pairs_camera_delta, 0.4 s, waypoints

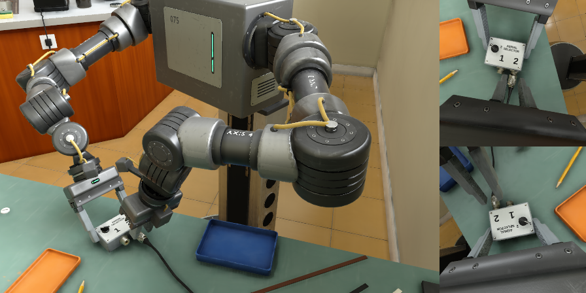R -235 175 811, 40 91 10, -70 37 -61, 80. L -164 173 775, -35 67 66, 70 -28 66, 24. Base. Camera 1397, 0 -85 -53

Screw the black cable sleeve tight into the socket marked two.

R: position x=-1 y=+3 z=+1 rotation rx=+0.0 ry=+0.3 rz=+0.2 grip=-15 | L: position x=-14 y=+1 z=-5 rotation rx=+4.1 ry=+2.4 rz=-3.8 grip=-24 | base forward=+0 left=+0 turn_left=+0.0
